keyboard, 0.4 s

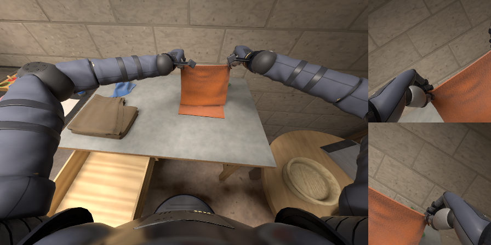R 225 305 593, -14 83 54, 4 -54 84, 0, tips 16 44 124, 20 53 126, 4 47 125, -12 47 122, -28 50 110. L -5 329 615, 24 83 51, -12 54 -83, 0, tips 14 -41 125, 22 -52 126, 2 -50 125, -13 -47 122, -28 -49 109. Base. Head 0 53. Camera 1367, 0 80 61, 100 0 0

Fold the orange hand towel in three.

R> d1 r1 w6 L> d1 r2 w5
